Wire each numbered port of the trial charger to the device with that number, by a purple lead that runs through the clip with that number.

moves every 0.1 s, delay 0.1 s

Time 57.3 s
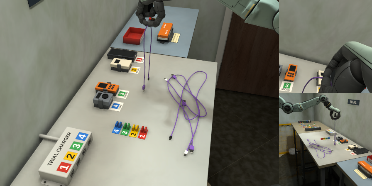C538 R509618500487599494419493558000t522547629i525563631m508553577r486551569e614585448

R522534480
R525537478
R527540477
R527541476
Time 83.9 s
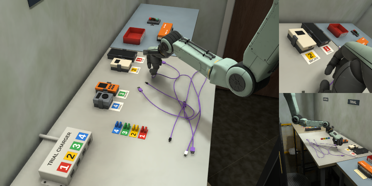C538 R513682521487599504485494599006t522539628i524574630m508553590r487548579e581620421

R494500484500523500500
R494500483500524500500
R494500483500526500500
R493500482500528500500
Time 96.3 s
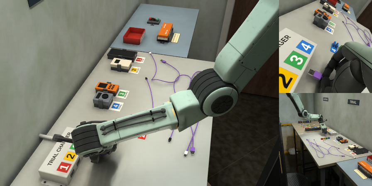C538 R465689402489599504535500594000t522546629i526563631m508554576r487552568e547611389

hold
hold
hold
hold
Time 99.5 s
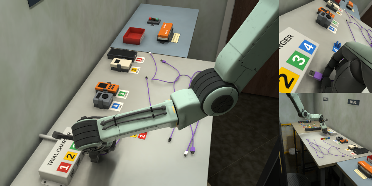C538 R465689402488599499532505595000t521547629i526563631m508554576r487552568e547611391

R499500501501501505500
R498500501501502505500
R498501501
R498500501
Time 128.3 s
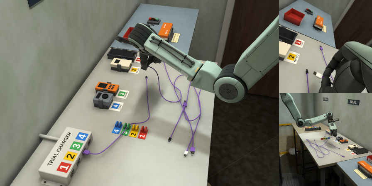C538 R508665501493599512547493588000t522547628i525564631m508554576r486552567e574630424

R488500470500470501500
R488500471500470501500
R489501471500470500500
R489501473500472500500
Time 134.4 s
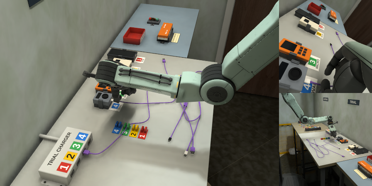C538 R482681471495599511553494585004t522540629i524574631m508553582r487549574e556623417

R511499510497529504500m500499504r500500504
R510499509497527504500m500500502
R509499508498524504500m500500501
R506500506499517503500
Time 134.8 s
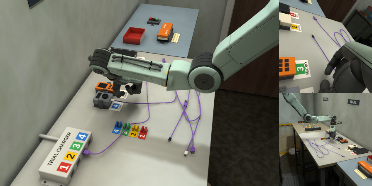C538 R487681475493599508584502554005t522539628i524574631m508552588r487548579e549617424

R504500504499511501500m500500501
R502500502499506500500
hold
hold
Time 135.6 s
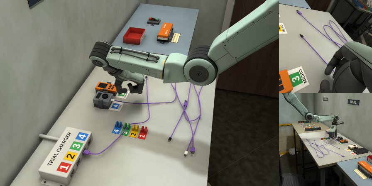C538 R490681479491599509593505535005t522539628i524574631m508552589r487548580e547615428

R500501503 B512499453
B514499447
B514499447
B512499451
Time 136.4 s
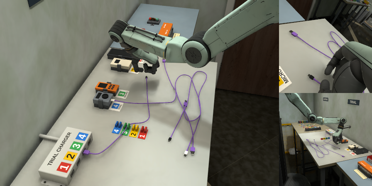C538 R507681517494599510599505511005t522539628i524574631m508552589r487548580e550615452

hold
hold
hold
hold
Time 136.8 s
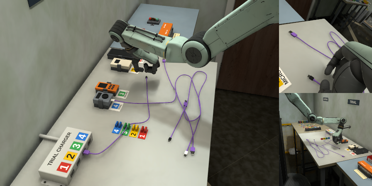C538 R507681516494599510599505511005t522539628i524574631m508552589r487548580e550615453

R501501501502504502500
R503502501504508503500
R505504502503511503500
R505506503500513502500
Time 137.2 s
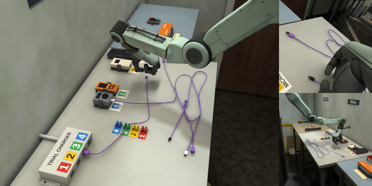C538 R508682516492599514600507503005t522539628i524574631m508552589r487548580e551616452

R503510503498509501500
R501513502497505500500
R501508501
hold
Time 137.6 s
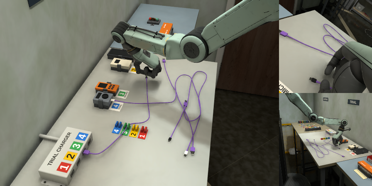C538 R509686518493599513599508491005t522539628i524574631m508552589r487548580e549612456

R501500499
hold
R500502500
R499507501499501500500
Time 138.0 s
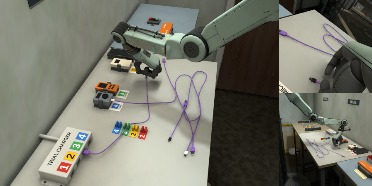C538 R509687517493599513599509491005t522539628i524574631m508552589r487548580e549612457

R498513502498502500500
R498514502499502500500
R499512501
R500508500
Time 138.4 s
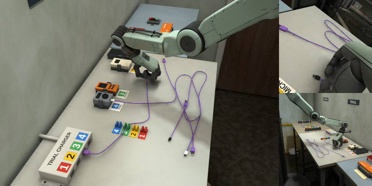C538 R508692518493599511599508488005t522539628i524574631m508552589r487548580e546609460

R501505500
R500503500
hold
R500500500
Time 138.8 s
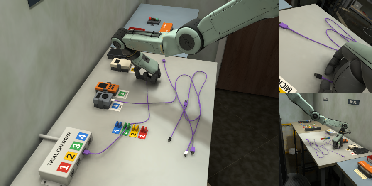C538 R508694518493599512599508488005t522539628i524574631m508552589r487548580e545607460

hold
hold
Rt500501500i500498500
Rt500505500i500495500
hold
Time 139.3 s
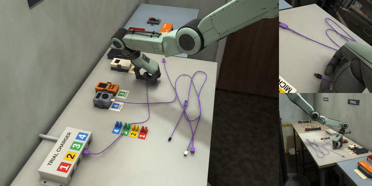C538 R509694518493599511599508488004t522540628i524573631m508552589r487548580e545607460

Ri501495500
Rt500503500i501495500
Rt500503500i501495500
Rt500503500i500496500
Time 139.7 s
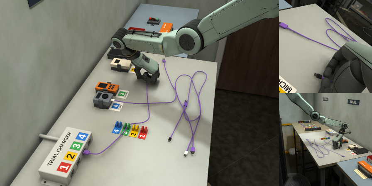C538 R509694518493599511599508488000t522545629i525566631m508552589r487548580e545607460

R500501500t500504500
Rt500504500
R500501500t501501499i501497499
Rt501504497i501494496m500500497r500500497
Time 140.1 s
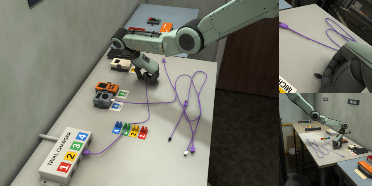C538 R508694518493599512599508488000t522547629i525564632m508552589r487548580e545607460

Rt501507496i502491495m500500496r500500496
Rt501508496m500500496
R500498500m500500496r500500497
R500489500m500500496r500500497
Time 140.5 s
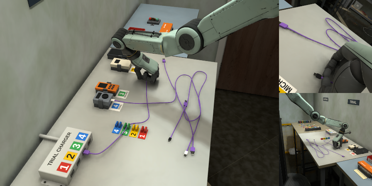C538 R509694518493599512599508488000t522546629i526563631m508552585r487548576e545607460

R499480499500498500500i501491495m500500496r500500497
R497479492499490500500m500500496r500501497
R493482484499480499500m500500496r500501497
R491489479499474498500
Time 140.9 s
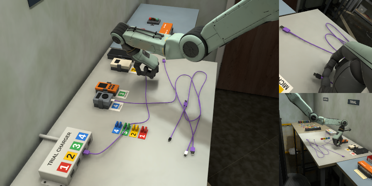C538 R507686516492599510600508499000t522546629i526563631m508552579r487549572e548612457

R490496477499471498500t501509495m500501497r500501497
R489500477500469498500
R489501477500469498500
R489500477500469497500r500502499
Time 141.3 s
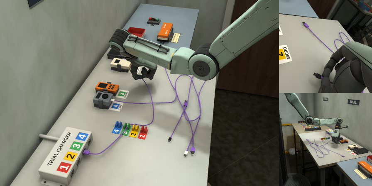C538 R503684506491600505590506542000t523546629i526563632m508553576r487550568e555621444

R489500477501469498500
R489500477501470498500
R489501477501470498500
R487502479501471499500
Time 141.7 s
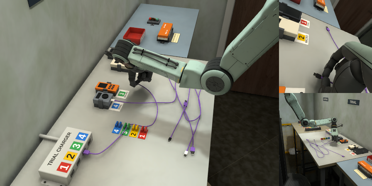C538 R498684496494600502561502579000t523546629i527563632m508553576r487552568e563628433

R485504482501473499500
R482508490501482499500
R479512498500492500500
R481509503
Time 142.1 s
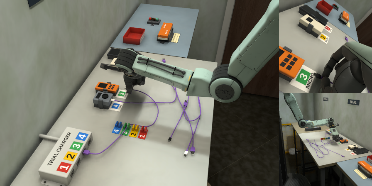C538 R491687489496600502532500595000t523546629i527563632m508553576r487552568e569631428

R486504504
R493500502
hold
hold
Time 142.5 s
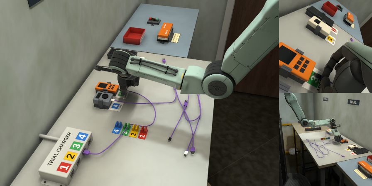C538 R485689490495600501531500595000t523546629i527563632m508553576r487552568e563629430

hold
R500500501498501501500
R500500501495503501500
R500500501494503501500
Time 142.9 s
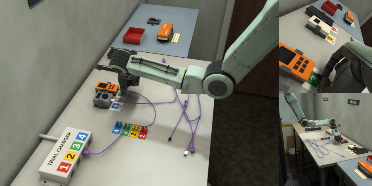C538 R486689490494600499533503594000t523546629i527563632m508553576r487552568e564629430

R500500502494503501500
R499500501
R497500501499501500500
R497500500
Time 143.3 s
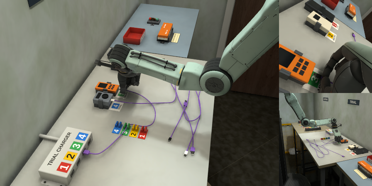C538 R485689491493599493536509593000t523546629i527563632m508553576r487552568e562628432

R497500501
R497500501
R497499501
R496499500
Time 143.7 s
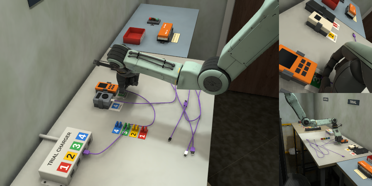C538 R484689491493600493536509593000t522546629i526563632m508553576r487552568e560627432

R496499500
R495499501
R494499501
hold
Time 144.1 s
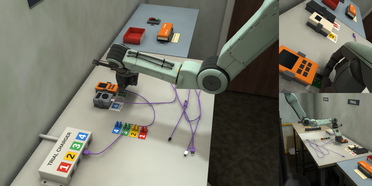C538 R483689491493600493537509593000t521547629i526563632m508553576r487552568e559627433

hold
hold
hold
R495500500
R493500500
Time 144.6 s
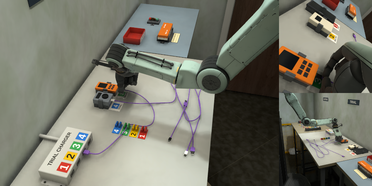C538 R483689491493600493537509593000t521547629i526563632m508553576r487552568e559627433

R491499501
R491499501
R490499501
R489499501
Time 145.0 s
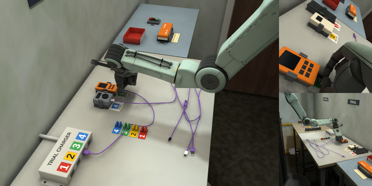C538 R482689491494600493537509592000t521547628i526563632m508553576r487552568e558626433

R489498501
hold
hold
R492499501t502507497i500492495m500500501r500499501
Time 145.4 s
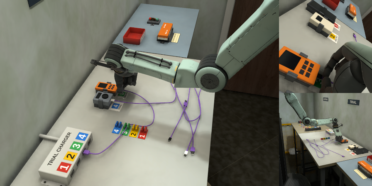C538 R482689491494600493537509592000t521547628i526563632m508553576r487552568e557626433

R496499500t502501498i500499497m500499506r500498505
R500499499t502494500i499507498m500501509r500499507
R504499498t501492501i499509499m500500507r500497509
R509495497t500492501i498509500m500500507r500498507
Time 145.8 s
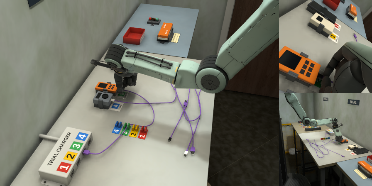C538 R482689491493599493536509593000t522546628i525566630m508553582r487550572e558626433

R514491498500502499500i499504500m500499505
R521486507501508500500i500501500r500500502
R527485518502514500500
R535492527502519499500
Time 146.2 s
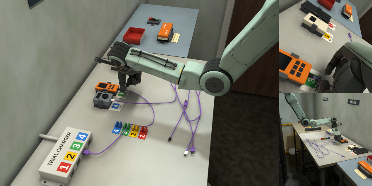C538 R488685491492600494541509591005t522539628i524574630m508552589r487548579e562628432

R541498533503524499500t500501500
R545500536503526499500
R544500535503526499500
R540500533503524498500
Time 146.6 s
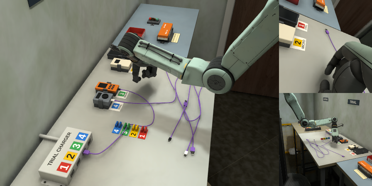C538 R505682505492600500569505572005t522539629i524574631m508552589r487548580e566629436

R535500529503521498500
R526500522502516498500
R518500514502510498500
R509500507501505499500
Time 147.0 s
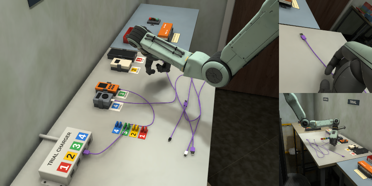C538 R521683518495600506588502547005t522539629i524574631m508552589r487548580e566627443

hold
hold
hold
B501500500
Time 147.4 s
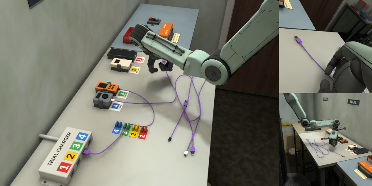C538 R523683520496600507590501543005t522539629i524574631m508552589r487548580e566627444

B509500503
B522500507
R498501501 B534500510
B540500512
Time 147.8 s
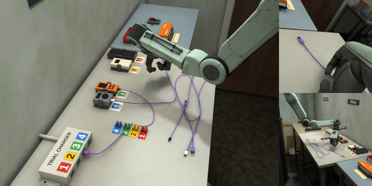C538 R519682521495600507590501544005t522539629i524574631m508552589r487548580e563627447

B537500511
B526500508
B512500504
hold
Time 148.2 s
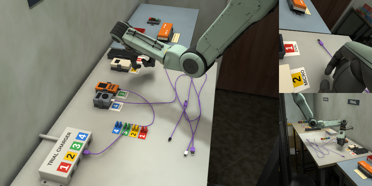C538 R503683529496600506588500547005t522539629i524574631m508552589r487548580e550627455

hold
hold
hold
hold
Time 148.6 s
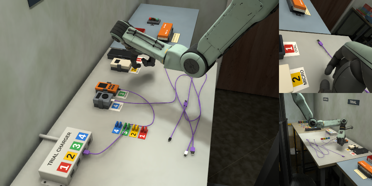C538 R503682528495600507588501547005t522539629i524574631m508552589r487548580e550627455

hold
hold
hold
hold
